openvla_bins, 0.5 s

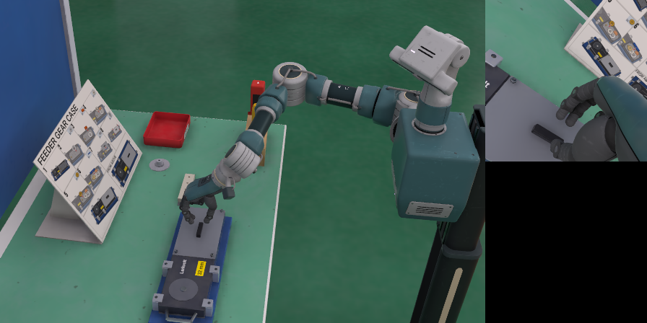R -115 151 1677, -4 80 60, -99 -10 7, 24, tips 15 28 124, 24 67 125, 6 66 126, -10 40 66, -22 39 60. Base. Camera 1236, 3 -80 -60

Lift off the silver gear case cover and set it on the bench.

127 140 136 128 128 128 64 128 128 128 128 128 128 128 128 128 128 128 128 128 128 128 128 128 128
